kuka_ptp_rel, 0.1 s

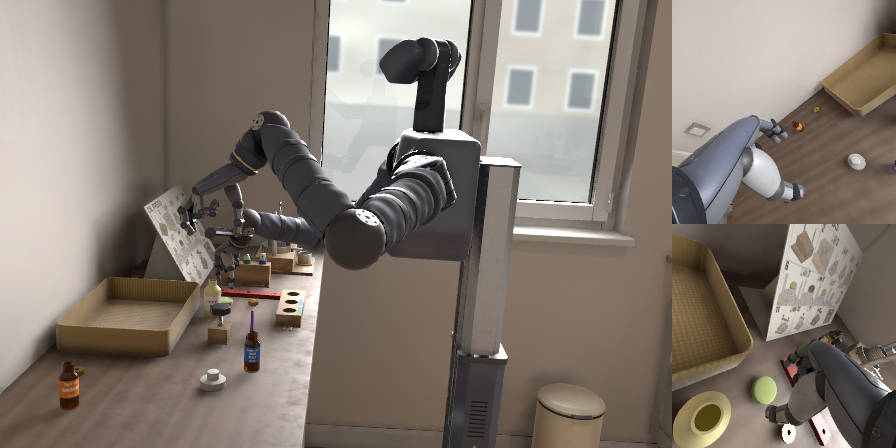R joints 27 29 -30 93 1 -95 76, 570 -314 74, 0 0 -100, 60 -80 0, 43, tips 15 6 124, 15 87 125, 6 43 74, -9 40 66, -21 39 59. L joints 67 69 -41 127 70 -93 49, 469 291 375, 0 0 -100, -100 0 0, 73, tips 15 -3 125, 24 -91 126, 7 -91 125, -10 -40 66, -22 -39 60. Torso joints 829. Base. Camera 196 1540 682, 3 -97 -22, -100 -4 6

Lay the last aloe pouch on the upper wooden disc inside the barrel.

R: PTP_REL {A1 -0.34, A2 -0.28, A3 -0.17, A4 -0.82, A5 -0.38, A6 0.93, A7 0.30}
R: GRIP(43.6)
L: GRIP(73.5)
